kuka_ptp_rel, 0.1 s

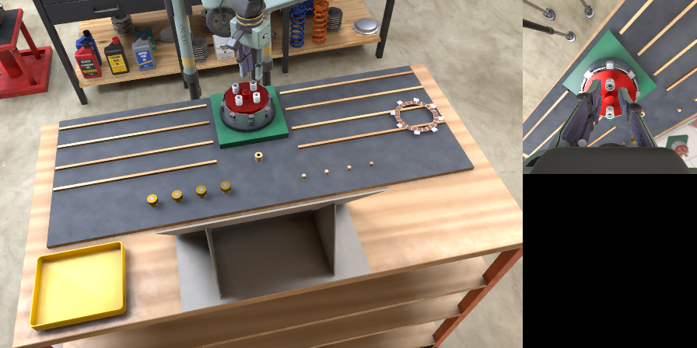R joints -77 108 53 128 52 105 -18, 510 29 162, 0 0 -100, 71 71 0, 27. Torso joints 562. Base. Camera 1438 -110 926, -60 10 -79, 20 98 -3

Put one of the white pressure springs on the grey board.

PTP_REL {A1 -0.04, A2 -0.21, A3 0.28, A4 0.36, A5 0.28, A6 -0.23, A7 -0.07}
